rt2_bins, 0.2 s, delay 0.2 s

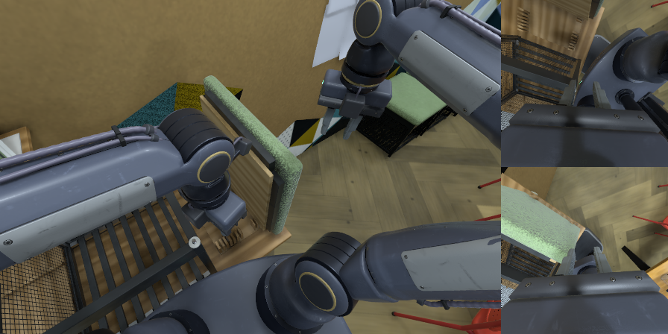R 289 -329 526, 3 0 -100, -64 -77 -2, 36. L 218 -34 457, 0 0 -100, -89 -46 0, 32. Base. Camera 38 -28 880, 53 -22 -82, -38 -92 0

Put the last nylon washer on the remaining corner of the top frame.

0 128 128 128 128 128 128 172 135 152 128 128 128 130 181 128 128 128
